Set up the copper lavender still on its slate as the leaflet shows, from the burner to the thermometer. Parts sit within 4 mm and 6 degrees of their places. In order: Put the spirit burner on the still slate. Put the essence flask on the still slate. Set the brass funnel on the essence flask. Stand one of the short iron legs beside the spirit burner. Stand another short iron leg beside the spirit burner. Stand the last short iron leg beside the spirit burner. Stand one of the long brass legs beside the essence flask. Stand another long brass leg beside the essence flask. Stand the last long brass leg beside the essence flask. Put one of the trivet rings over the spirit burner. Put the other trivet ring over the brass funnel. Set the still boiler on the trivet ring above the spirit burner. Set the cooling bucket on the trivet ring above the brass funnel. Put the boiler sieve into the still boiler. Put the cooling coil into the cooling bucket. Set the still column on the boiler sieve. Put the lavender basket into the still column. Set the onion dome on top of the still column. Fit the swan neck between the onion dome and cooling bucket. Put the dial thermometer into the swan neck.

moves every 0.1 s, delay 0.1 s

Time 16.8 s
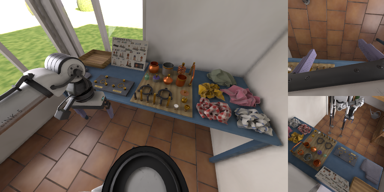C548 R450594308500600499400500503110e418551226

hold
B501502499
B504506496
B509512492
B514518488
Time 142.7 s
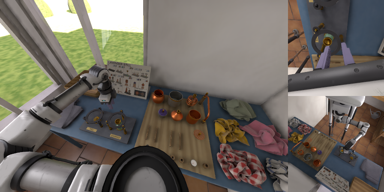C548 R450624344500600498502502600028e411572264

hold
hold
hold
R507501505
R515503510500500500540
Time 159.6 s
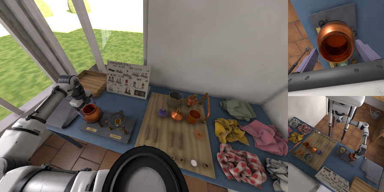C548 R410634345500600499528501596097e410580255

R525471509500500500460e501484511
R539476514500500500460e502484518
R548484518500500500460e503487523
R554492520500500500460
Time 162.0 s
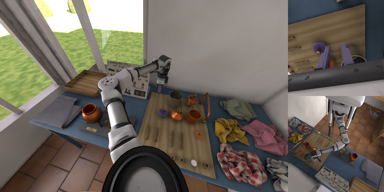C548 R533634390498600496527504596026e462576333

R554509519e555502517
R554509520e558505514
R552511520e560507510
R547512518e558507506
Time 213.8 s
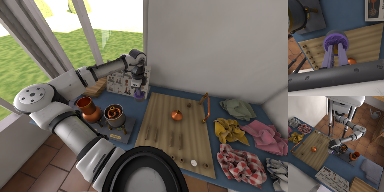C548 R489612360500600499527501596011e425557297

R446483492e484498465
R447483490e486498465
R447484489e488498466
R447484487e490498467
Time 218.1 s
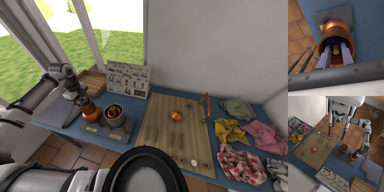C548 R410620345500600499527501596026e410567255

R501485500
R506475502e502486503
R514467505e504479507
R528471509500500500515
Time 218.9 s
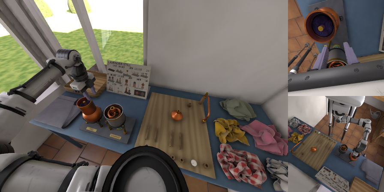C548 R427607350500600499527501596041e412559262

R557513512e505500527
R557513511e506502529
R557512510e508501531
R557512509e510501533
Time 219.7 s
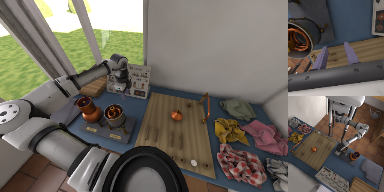C548 R473617358499600499527501596041e419559287

R557512503e522502538
R558512503e525500538
R558512501e529501539
R558512500e531503538
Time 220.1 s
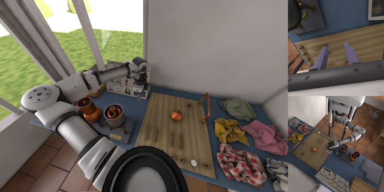C548 R497622360499600499527501596041e428560303

R558512499e533505537
R557513498e535505535
R557513496e537505533
R557514495e541506532
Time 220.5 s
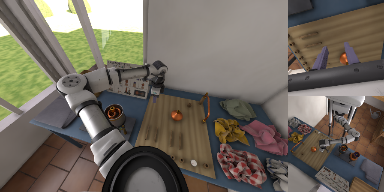C548 R521627359499600499527501596041e442561318

R557515494e543508530
R556518493e546510528
R555520493e547511525
R551523492e544513521
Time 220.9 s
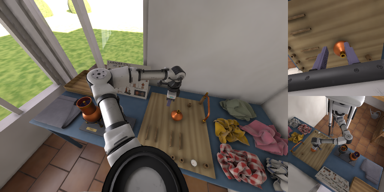C548 R544634357499600499527501596041e459564330

R543525493e537515516
R530526494e528515511
R516522497
R506516499
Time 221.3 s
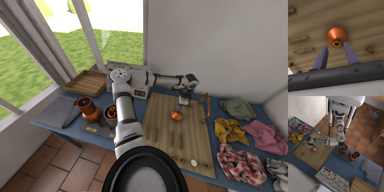C548 R562644354499600499527501596041e475570337

hold
R500502500
hold
hold
R500505500
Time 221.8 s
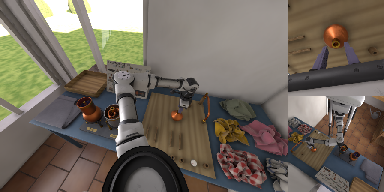C548 R563648354499600500527501596041e477572338

R500511500
R500517500
R500518500
R500516500
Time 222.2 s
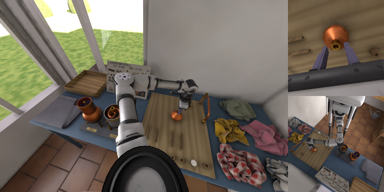C548 R563652354499600500527501596041e477575338

R499512500e501503502
R500506500
R500502500
hold
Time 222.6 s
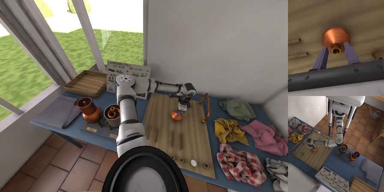C548 R563658354499600500527501596041e478577339

R499500500500500501460
R499500500500500501460
R500500500500500500460
hold
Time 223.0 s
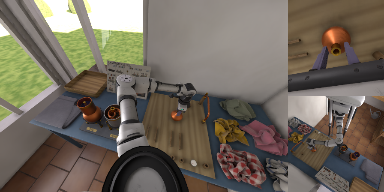C548 R563658354498600500527501596036e478577339

R500500500500500500471
hold
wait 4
R500491500
R498481501
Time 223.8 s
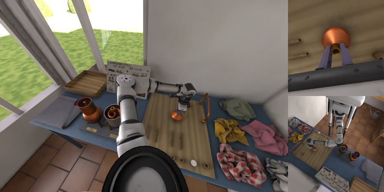C548 R563658354499600500527501596022e478577339

R493468503
R486460505e485479494
R475457507e477475490
R466459510e469476486
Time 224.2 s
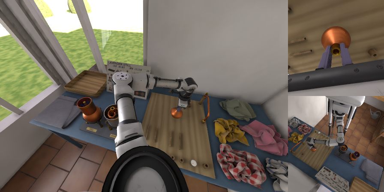C548 R560646355499600500527501596022e474571337

R459462511e465481483
R455467511e463483480
R452471511e463486478
R451473510e464487476
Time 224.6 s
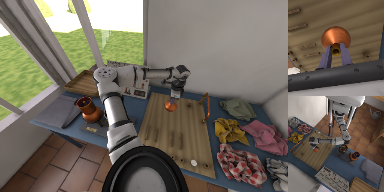C548 R545630359499600500527501596022e460562331

R449475509e465489474
R448477508e466492473
R447479506e467493471
R447481504e469493470
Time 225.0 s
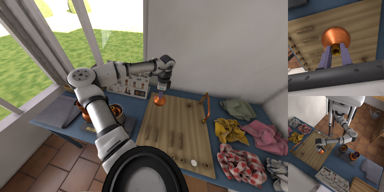C548 R524620363499600499527501596022e445558320

R446482502e470494468
R446482501500500500500e472495467
R445482499e474497467
R446482497e476497466
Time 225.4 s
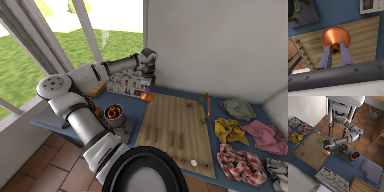C548 R502612364499600499527501596022e433556307

R446482495e479496466
R446482493e481497466
R446482491e483497466
R447482490e485498467
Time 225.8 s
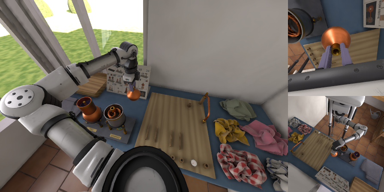C548 R480605362500600499527501596022e423555293

R447482488e487498467
R448482486e488499467
R448483484e490498467
R449483482e492497468
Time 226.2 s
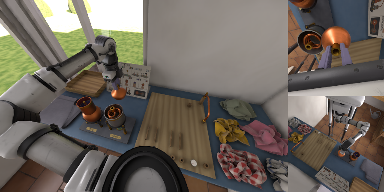C548 R458597357500600499527501596022e417554279

R449483480e493498468
R449483478e494499469
R450485477e498491468
R451486476e501485467
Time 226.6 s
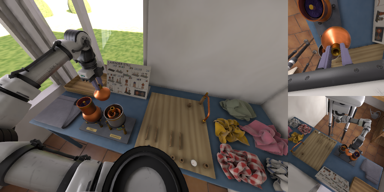C548 R437591349500600499527501596022e414554265

R451488474e501489468
R452491472e500496471
R456497473
R463503477
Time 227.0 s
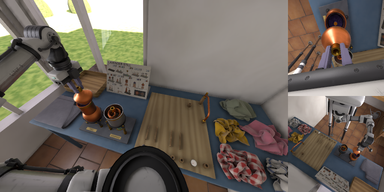C548 R417586339500600499527501596022e414550252

R477510485
R489513493
R497510498
hold
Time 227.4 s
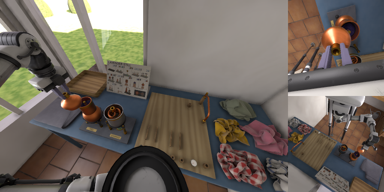C548 R406589332500600499527501596022e413554246

hold
hold
R503500508e501495507
R505501517
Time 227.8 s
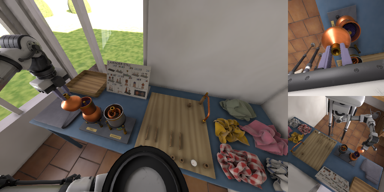C548 R406590332500600499527501596022e413554245

R508504526
R509508530
R507513524
R504516514e499505512
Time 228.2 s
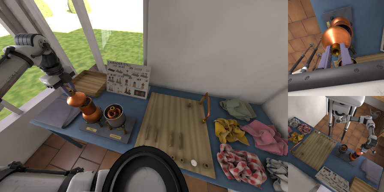C548 R409592341500600499527501596022e413554254

R502514506
R501510502
R500509500
R500508499
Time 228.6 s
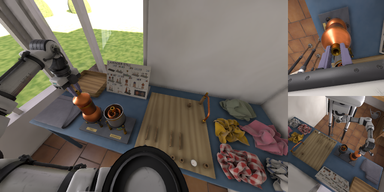C548 R410598345500600499527501596022e413556257

R500505499
hold
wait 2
R500500501
R500502501
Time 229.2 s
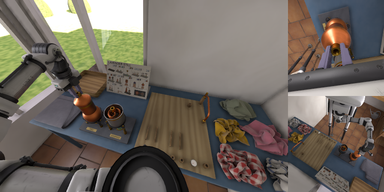C548 R410600345500600499527501596022e412558256

R500503500500500500515
hold
hold
hold
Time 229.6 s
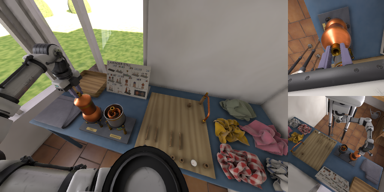C548 R410601345500600499527501596022e412558257

hold
R500501500
R500499500
R500491500
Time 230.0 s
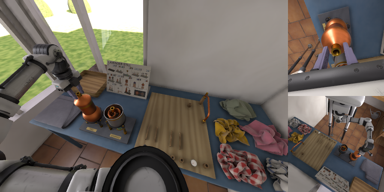C548 R410601345500600499527501596037e412558257

R502482501e503489502
R516480502e504486503
R532485503500500500497e504487505
R546494504500501500500e502494506
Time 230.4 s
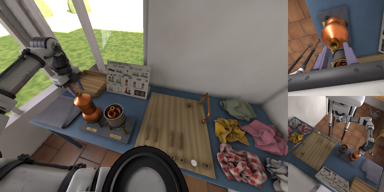C548 R414594345500600499527501596037e413555257

R554502505500502500500e502496510
R558508505500504499500e502498513
R559510505499505499500e502499517
R558510505500508499500e503500521
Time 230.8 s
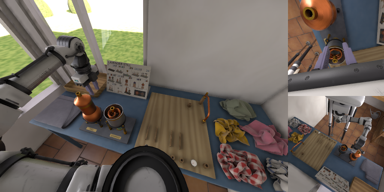C548 R436596347499600499531501595034e414552261

R558510506500510500500e504500524
R558510506500512500500e506500528
R559510506500513499500e507501531
R558511505500515499500e509501533
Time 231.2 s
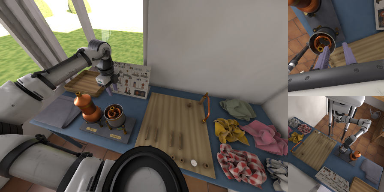C548 R460600349499600499544502590034e416552271

R558511505500516499500e512500536
R558510505500517500500
R558510506500518500500
R558511505500519500500e521503543
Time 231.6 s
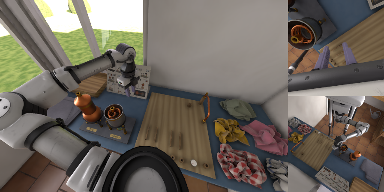C548 R484604352499600499564502577034e421552285

R558510505500520499500e524502542
R558510505500520499500e528502542
R558510506500520499500e531504542
R557510506500520500500e534504541
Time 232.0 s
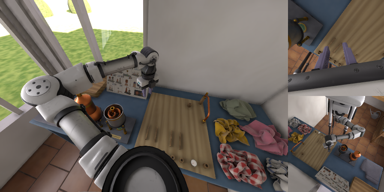C548 R507608354499600499583502556034e431553303

R557510505501520500500e536506539
R557510505501520500500e540508538
R558510505500520499500e543507535
R558510505500520499500e547507533
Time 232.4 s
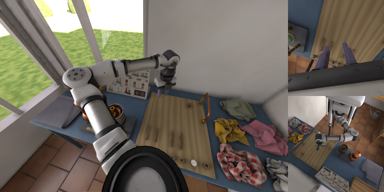C548 R531613356498600500595502530034e446556320

R558511505500519499500e547507529
R558510506500518500500e549507526
R558510506500517500500e552508523
R558510505501516499500e552508519
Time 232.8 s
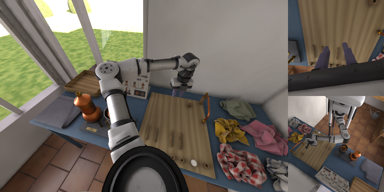C548 R555617358498600499600502504034e466558332

R558511505501515499500e554510516
R558510505501513499500e554509512
R558511505500511500500e555509508
R558512506500509500500e556510504
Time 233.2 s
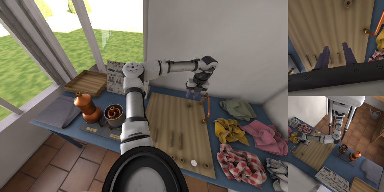C548 R579621360499600499599501483034e489562339

R558512506501507500500e559512501
R557513506501505499500e558511497
R556513506501503499500e556510492
R551514506e553511489
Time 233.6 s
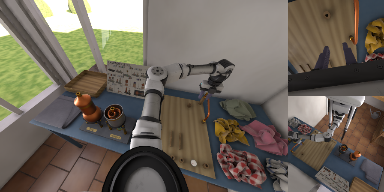C548 R602627362498600499596501474034e513567340

R545515505e547513487
R530516504e533511490
R515515502
R504509502
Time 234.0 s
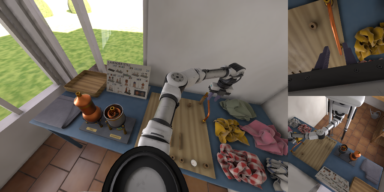C548 R618633364498600500596502473034e533571335

R501503501500500499500
R500500501
hold
hold
hold
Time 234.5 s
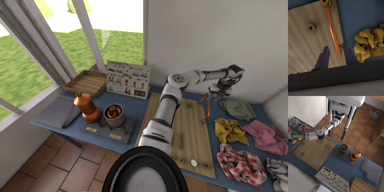C548 R619634364499600500596501473034e534573335

R500507500
R500516500
R500525500
R500527500
R500524500
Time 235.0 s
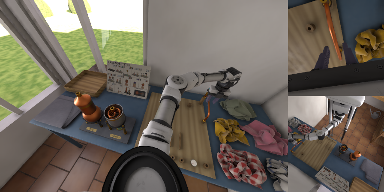C548 R619640364499600500596501473034e534576335

R500518500
R500509500
Re502498499
hold
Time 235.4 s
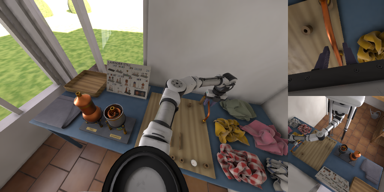C548 R619647364499600500596501473034e534580335

R500500500500500500466
hold
hold
hold
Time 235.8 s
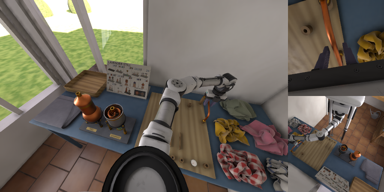C548 R619648364499600500596501473034e534580335

hold
hold
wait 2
R500491500
R497482499
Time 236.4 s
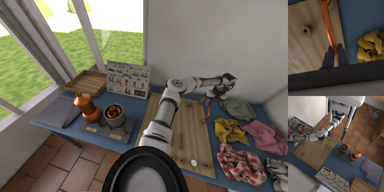C548 R619648364499600500596501473011e534580335

R482476496e478482508
R465476494
R452477492500499501500
R447478490499498501500
